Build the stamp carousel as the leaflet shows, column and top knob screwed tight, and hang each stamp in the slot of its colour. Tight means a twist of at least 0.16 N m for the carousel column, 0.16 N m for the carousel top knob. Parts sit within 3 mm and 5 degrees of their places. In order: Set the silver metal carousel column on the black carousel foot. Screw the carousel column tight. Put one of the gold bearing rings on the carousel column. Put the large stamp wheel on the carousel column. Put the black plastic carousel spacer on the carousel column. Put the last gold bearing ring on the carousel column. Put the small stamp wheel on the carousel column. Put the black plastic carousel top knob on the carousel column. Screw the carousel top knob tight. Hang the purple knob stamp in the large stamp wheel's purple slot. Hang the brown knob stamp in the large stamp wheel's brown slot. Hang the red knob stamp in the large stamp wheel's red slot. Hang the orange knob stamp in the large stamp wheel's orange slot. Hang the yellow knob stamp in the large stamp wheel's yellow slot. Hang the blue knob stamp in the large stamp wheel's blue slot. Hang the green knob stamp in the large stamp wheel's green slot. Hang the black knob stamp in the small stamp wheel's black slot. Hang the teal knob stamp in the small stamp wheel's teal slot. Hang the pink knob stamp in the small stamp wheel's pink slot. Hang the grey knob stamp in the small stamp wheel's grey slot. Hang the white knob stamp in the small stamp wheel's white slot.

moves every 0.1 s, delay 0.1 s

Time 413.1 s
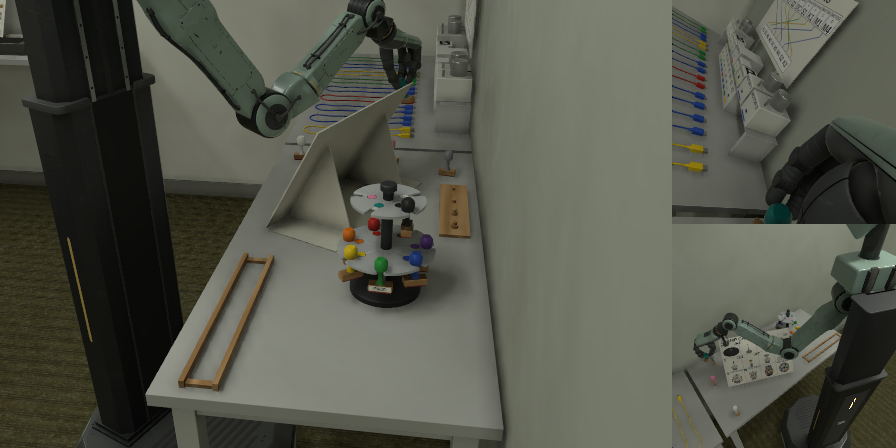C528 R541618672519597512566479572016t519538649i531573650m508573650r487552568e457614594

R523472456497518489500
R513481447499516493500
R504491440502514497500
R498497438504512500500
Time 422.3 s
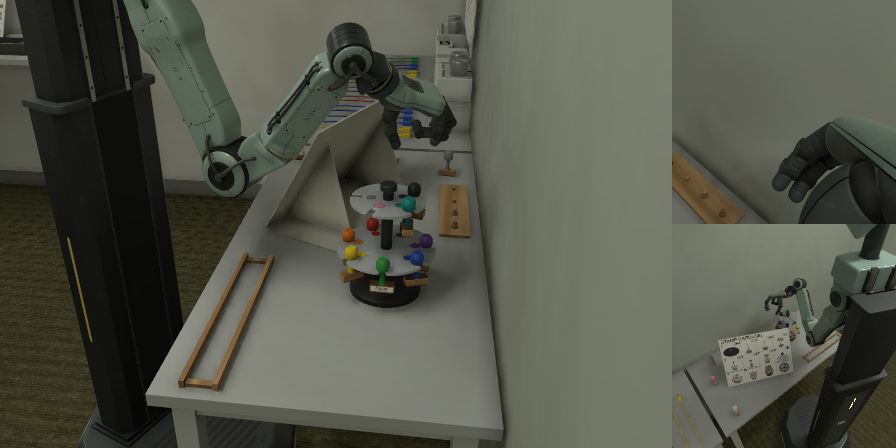C528 R535611551506593535598487517054t519519649i531592650m508593650r487548579e448624543

R506491560502499494500
R506491560502498494500
R506492559502498494500
R506491559502499494500
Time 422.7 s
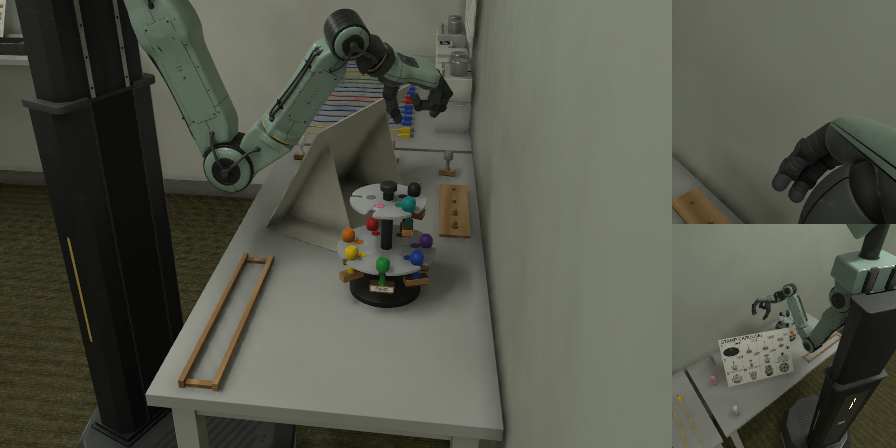C528 R538607577513592536596479519054t519519649i531592650m508593650r487548579e446626554

R506491559502499494500
R506491559501499495500
R506491559501499495500
R506492560501499495500
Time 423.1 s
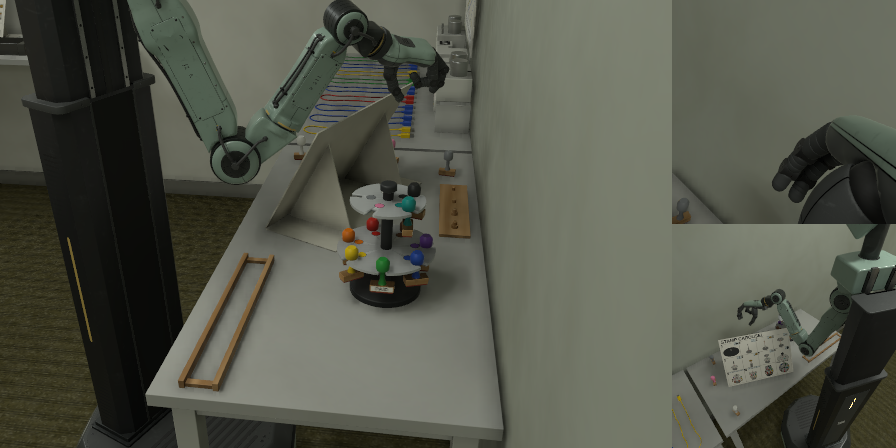C528 R540603604520590538594471520054t519519649i531592650m508593650r487548579e446626563

R506495560500497496500
R505499560497495500500
R503506561492492506500
R500512559488489510500
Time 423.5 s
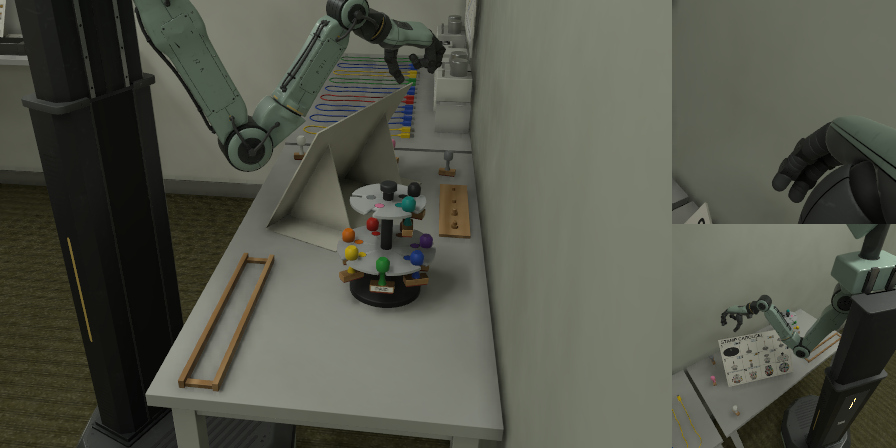C528 R542601630521590537591468525054t519519649i531592650m508593650r487548579e451623574

R498517554484487513500
R497520550482486514500
R496519545483488513500
R496519541485490511500
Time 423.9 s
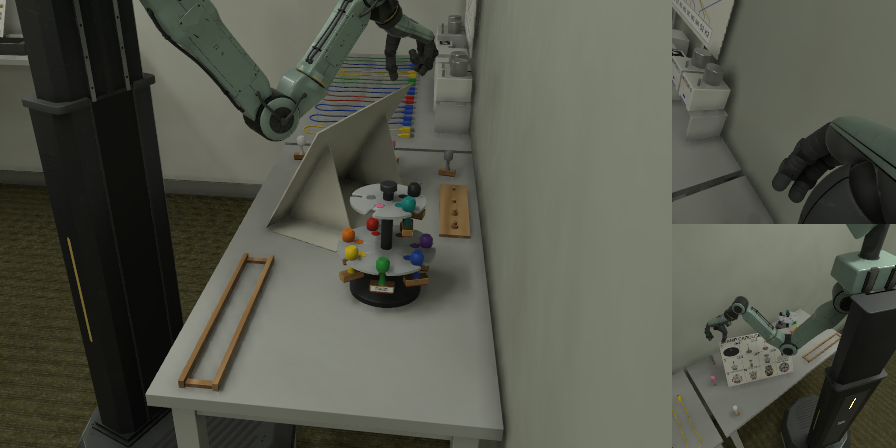C528 R540608654499599517588493546054t519519649i531592650m508593650r487548579e463612591

R495526539487494508500
R492537537490501505500
R491547528497511500500
R491551517504520494500
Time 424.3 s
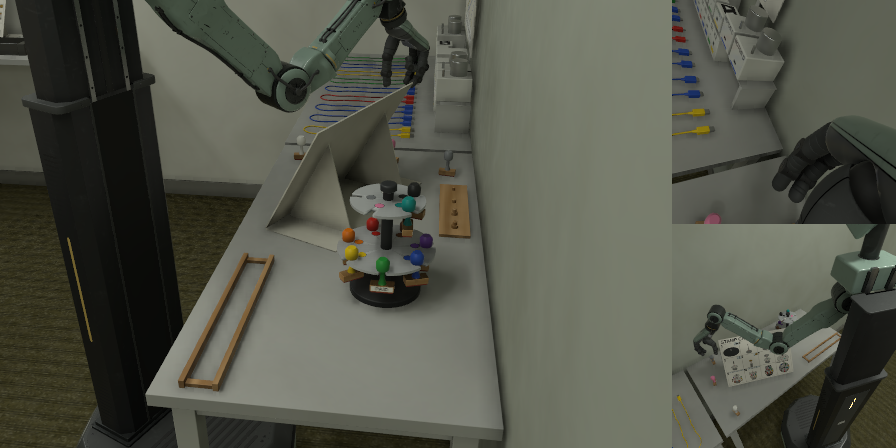C528 R537621671484599496584516552054t519519649i531592650m508593650r487548579e467602605

R491551507507522491500
R492548503508520491500
R496541501506515493500
R499532501503508496500
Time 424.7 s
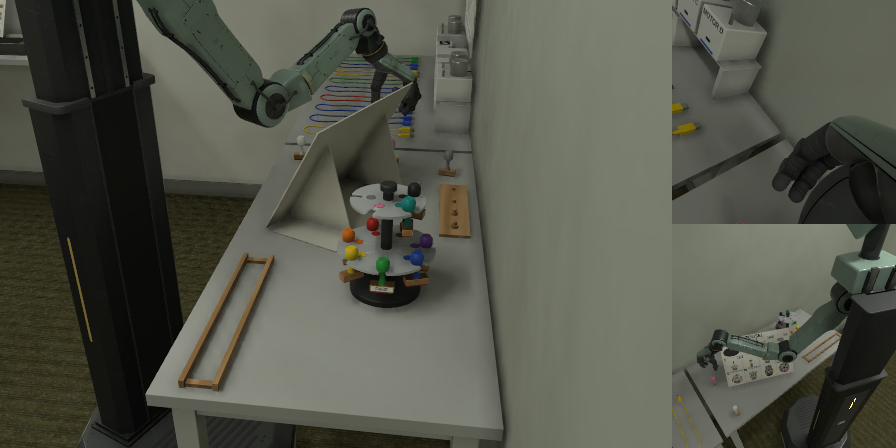C528 R534640677492600505595506529054t519519649i531592650m508593650r487548579e454612602

R500519500
R500508499
hold
hold
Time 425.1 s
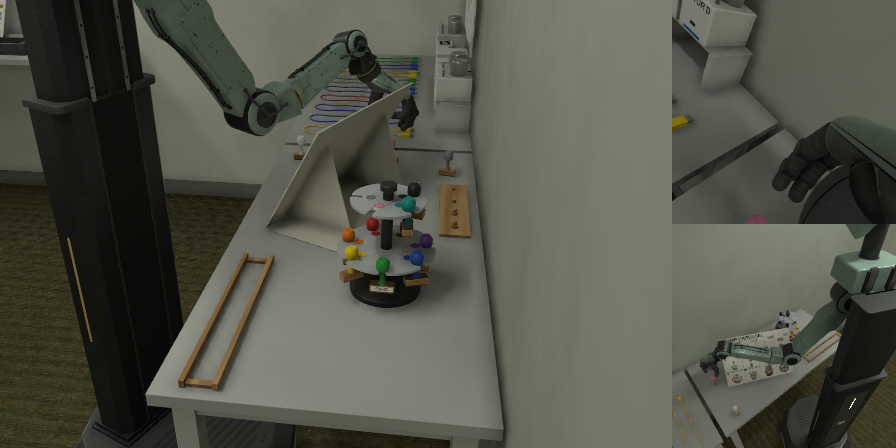C528 R533651678498600509598501519054t519519649i531592650m508593650r487548579e450615599

R501502500t500502500i500499500
R502514501499500499500t500505500i500495500m500496500
R504526503t500508500i500492500m500493500
R503528503t500510500i500490500m500490500
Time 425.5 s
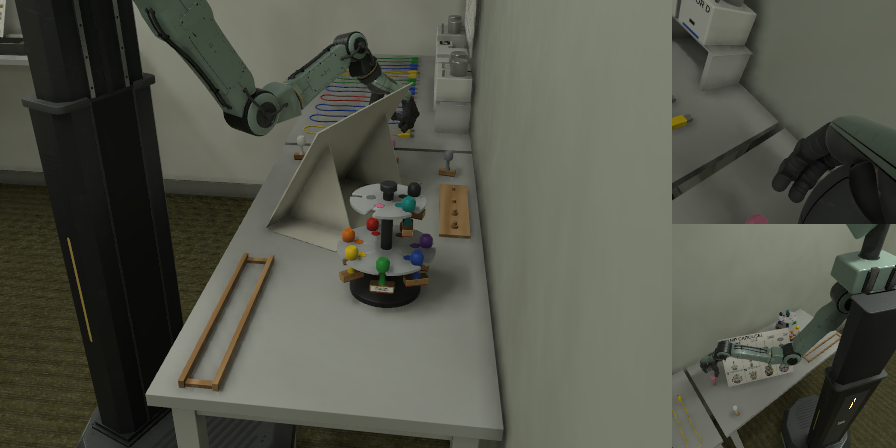C528 R534654678498600509598500519051t519521649i531591650m508592650r487548579e450615599

R502521502t500511500i499489500m500490500
R501513501t500511500i499489500m500489500
R500506501t500510500i500493500m500489500
R500502501t500504500i500494500m500495500
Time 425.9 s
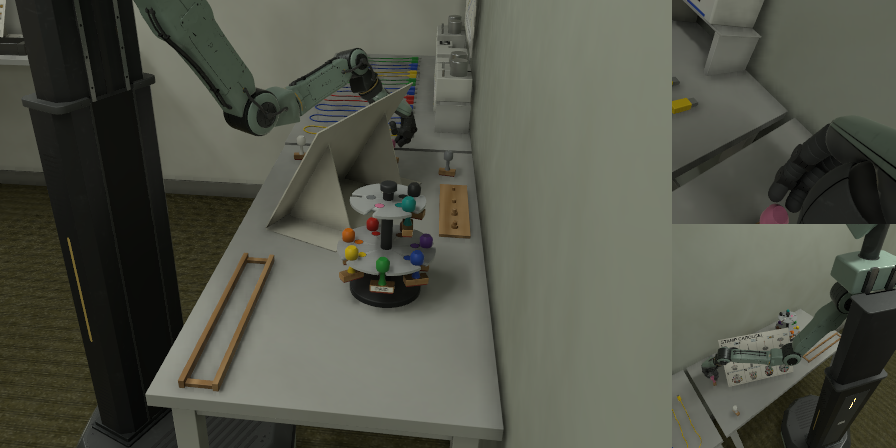C528 R534663679498600508598500520025t519534649i530577650m508580650r487548579e450615600

Rt500498500i500498500m500495500
Rt500503499i500497499m500499500
Rt501508498i499496499m500498499r500500498
Rt501513496i499495498m500498498r500500496
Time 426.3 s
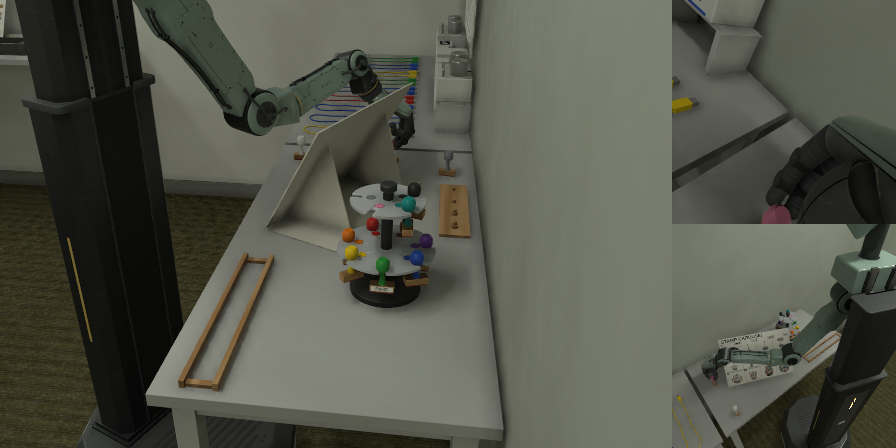C528 R535664679499600508598500520019t519535649i531574651m508573650r487548579e450615600

Rt501512497m500496498
R500497499i499494498r500500496
R500492499i499493498m499495498r500500497
R500484500r500500497
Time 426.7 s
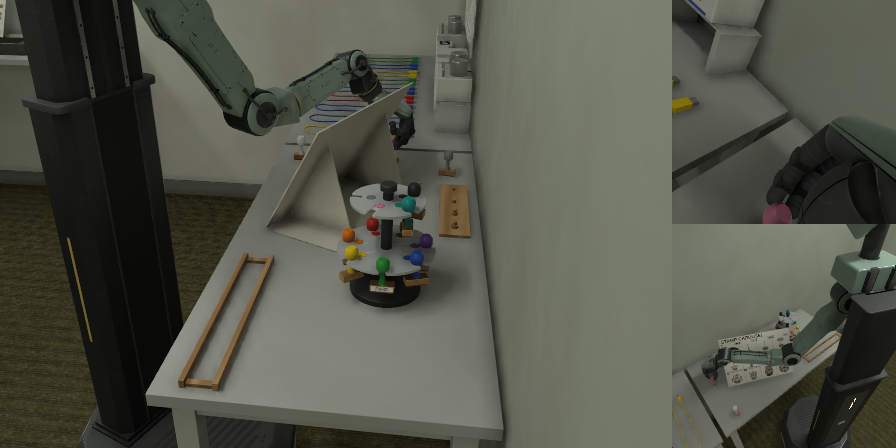C528 R534664679499600508598500519016t519538648i531574650m509574649r487548576e450615600

R500476500r500501497
R500470500
R500469500m500496499r500501497
R500480500
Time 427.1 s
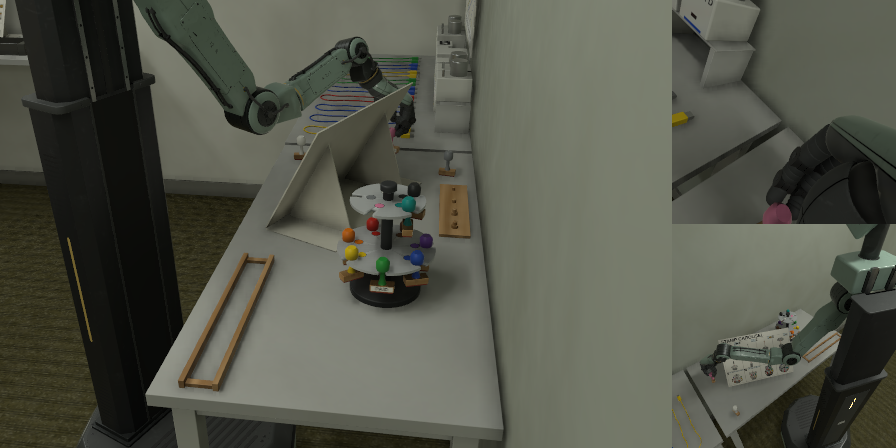C528 R535654679499600509598499519016t519538648i531574650m508573649r487549571e450614600

Rr500501497
hold
hold
R502484494502499495500r499502499
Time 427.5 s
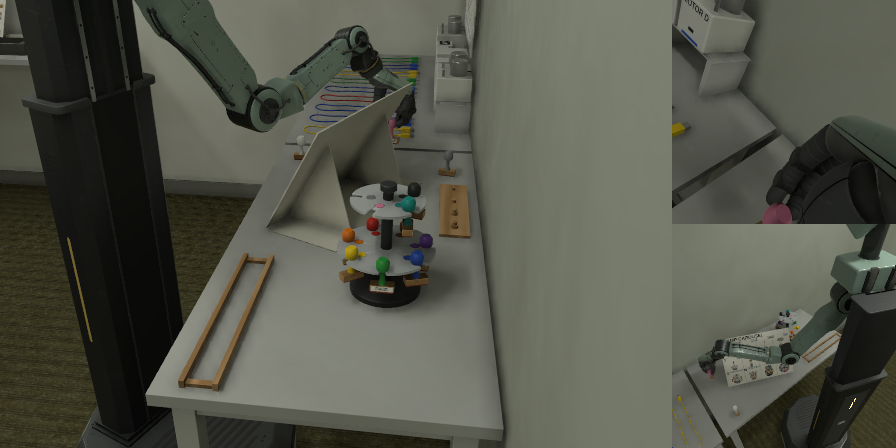C528 R535649679499600509598500519016t519538648i531574650m508573650r487550568e451614601

R505467487505496490500
R507455481507494487500
R509448478508493485500
R510444476509493484500
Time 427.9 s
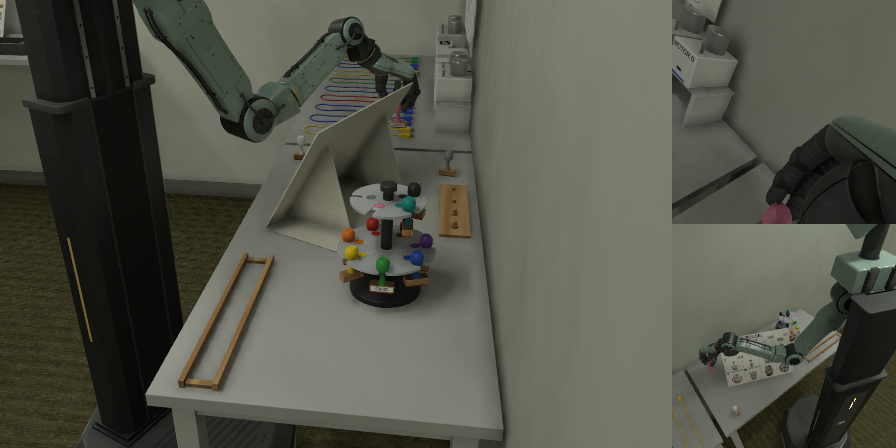C528 R538633673513598517595482525016t519538648i531574650m508573650r486552567e449617596

R510444476510493484500
R510445475511493485500
R510447472510494485500
R507454463508496487500
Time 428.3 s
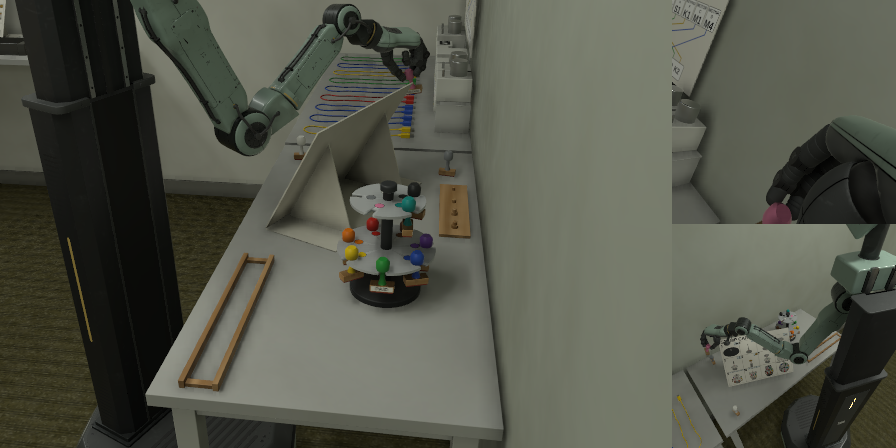C528 R543609663533588534585457530016t519538648i531574650m508573650r486552567e446622587

R503464453505497490500
R499477445501500494500
R496488440498503497500
R494494439497504499500
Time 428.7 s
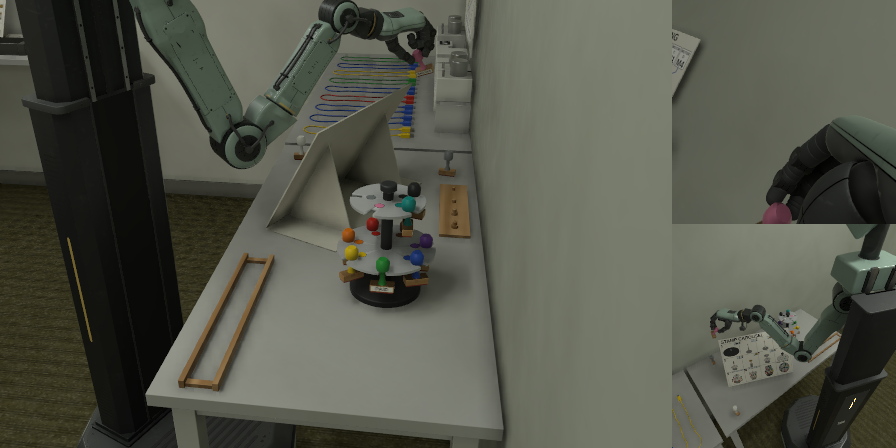C528 R544595642543581539578445529016t519538648i531574650m508573650r486552567e445625577

R494497439496504500500
R494497439495504500500
R494497439495505500500
R494497439495505500500
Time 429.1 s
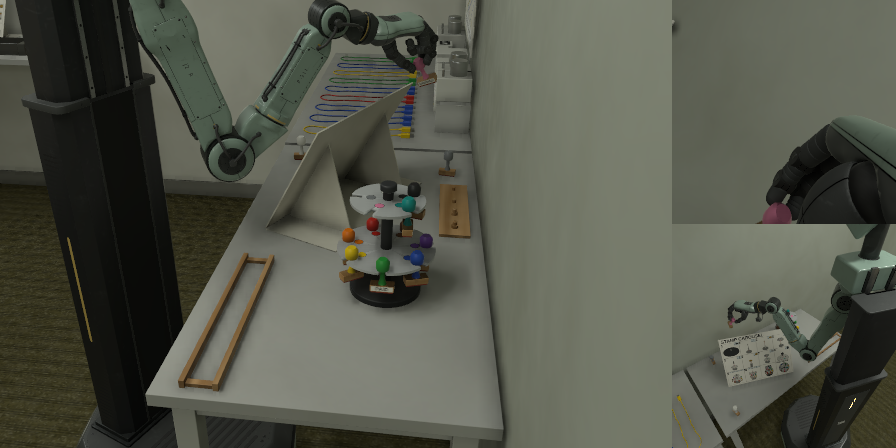C528 R542593615547583532579445527016t519538648i531574650m508573650r486552567e440627568

R494497438495504500500
R494497438494504500500
R494497439494505500500
R494497439495505500500
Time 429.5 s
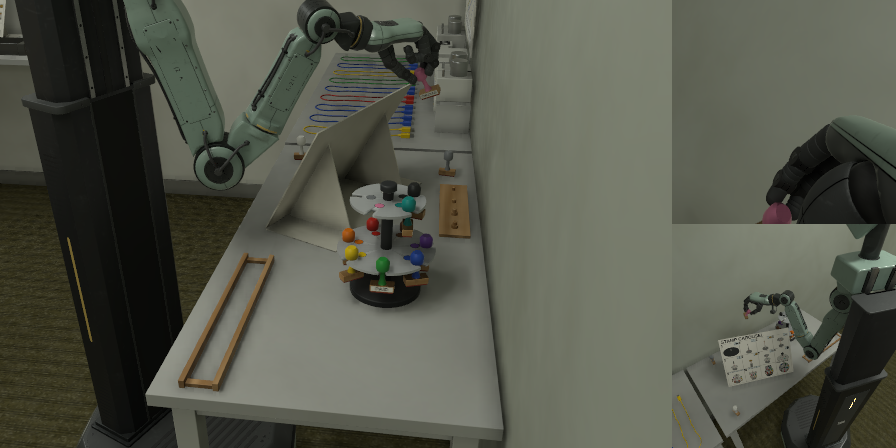C528 R540591588549584523580446526016t519538648i531574650m508573650r486552567e438629560

R494497438495505501500
R494497438495505501500
R494497438495504500500
R494497438495504500500
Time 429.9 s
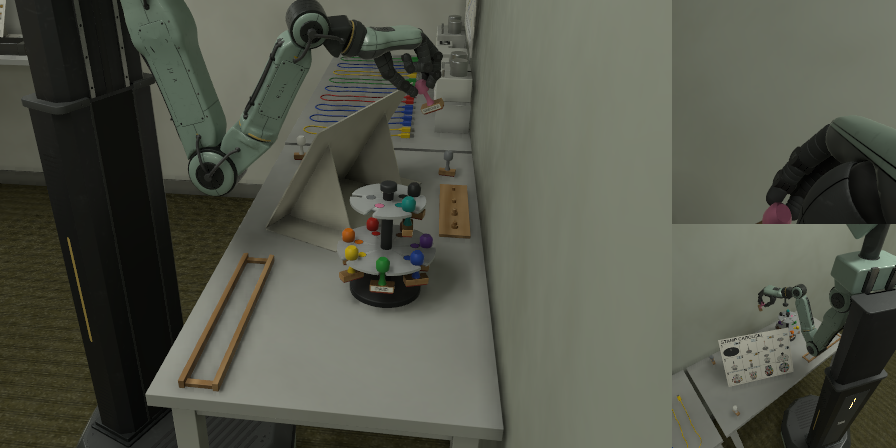C528 R537590561551585514582447524016t519538648i531574650m508573650r486552567e438628553

R494497438495505501500
R495497439495505501500
R495497439495505500500
R494497438495505500500
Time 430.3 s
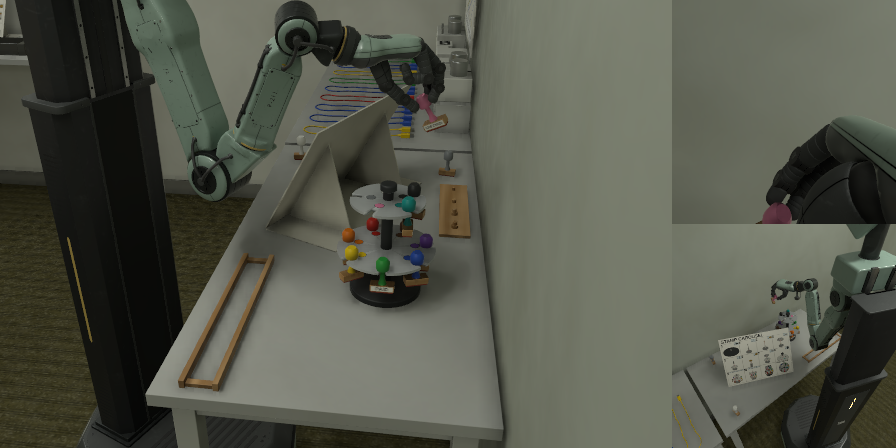C528 R535588533552586505583449523016t519538648i531574650m508573650r486552567e440627543

R493497439495505501500
R490503441496508504500
R485511447498513507500
R477525464502520513500
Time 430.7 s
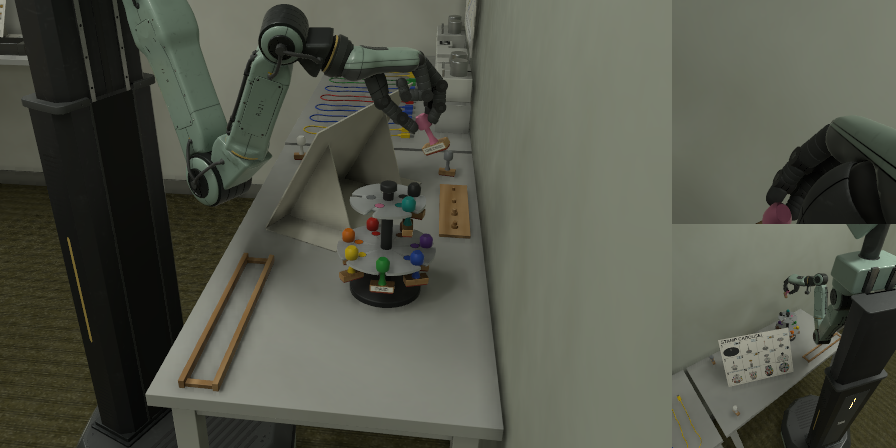C528 R531589506549587495587453517016t519538648i531574650m508573650r486552567e442624532

R470538481507527518500
R467546494511530519500
R467548499513530519500
R470546501514528516500
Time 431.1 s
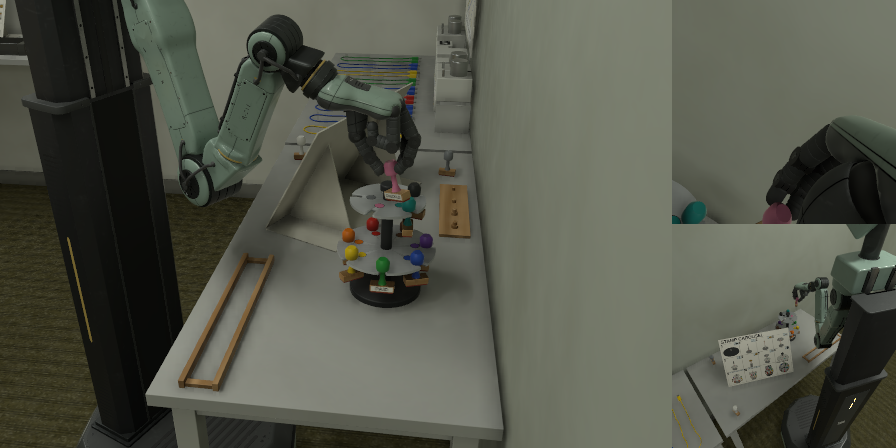C528 R517607498522597493594477476016t519538648i531574650m508573650r486552567e437627536

R475542502514524513500
R485533506510517509500
R495523509505509505500
R500512507502504502500
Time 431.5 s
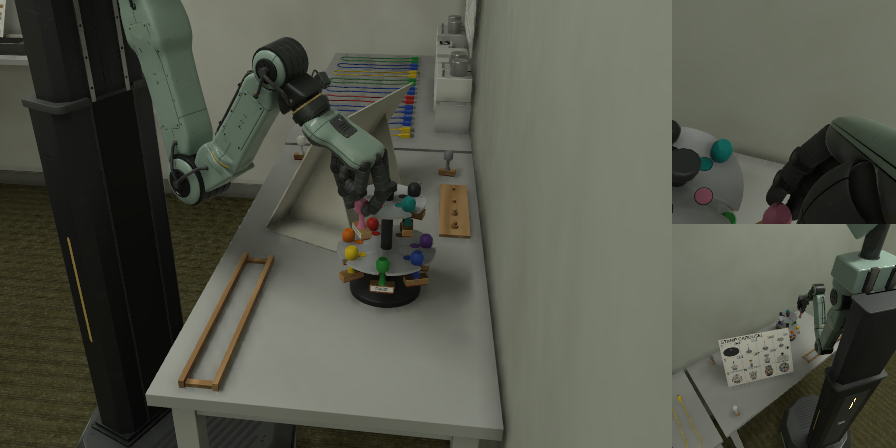C528 R507622499506600506585498447016t519538648i531574650m508573650r486552567e430629544

hold
hold
hold
R499500500500499500500
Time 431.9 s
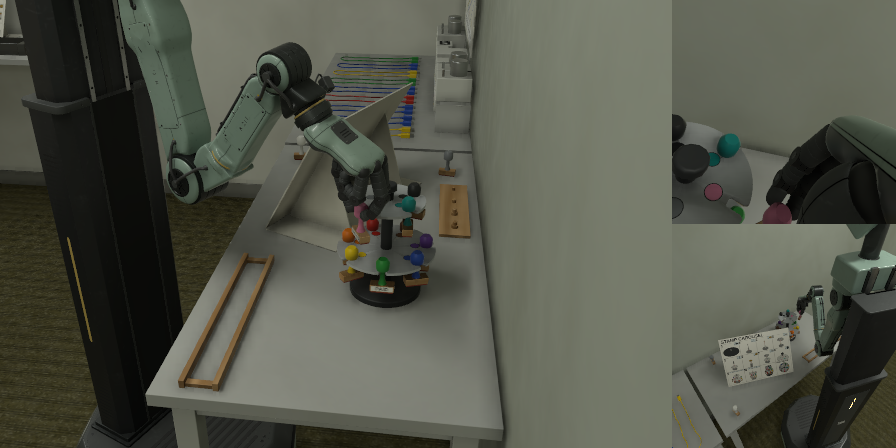C528 R507625501505600507583500444016t519538648i531574650m508573650r486552567e429630546

hold
R499500500500499500500
hold
hold
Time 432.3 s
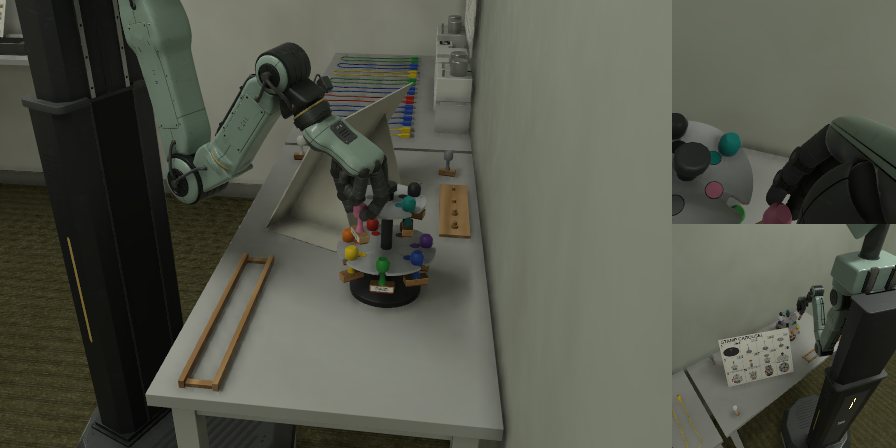C528 R507625501505600507584500445016t519538648i531574650m508573650r486552567e429630546

hold
R498489494497504499500
R495480489495507499500
R496485492497505500500
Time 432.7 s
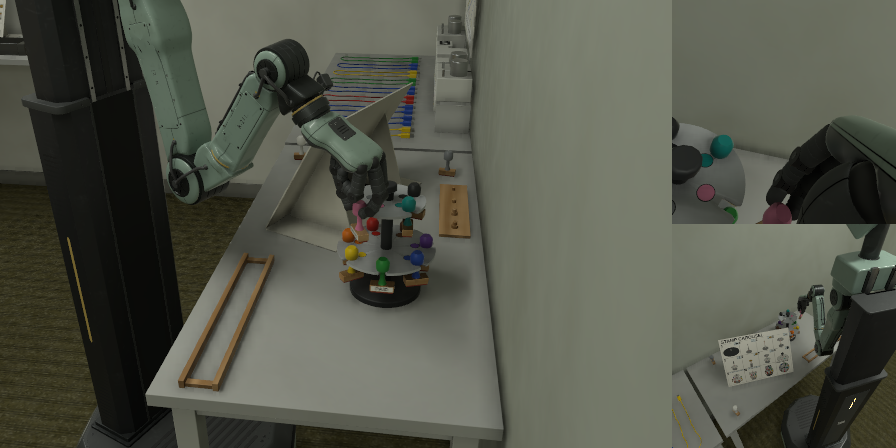C528 R506622499506600504582498442016t519538648i531574650m508573650r486552567e429630545

R499496497499502500500
hold
hold
R501506504502497501500
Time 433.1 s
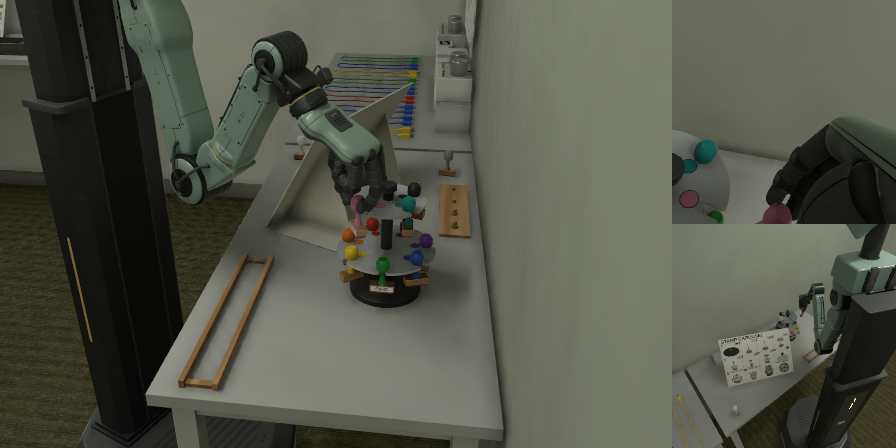C528 R506620498506600502580496440016t519538648i531574650m508573650r486552567e431629544

R503512507503495501500t501510498i498492498
R504513507503495501500
R503510506502497500500
R502505503
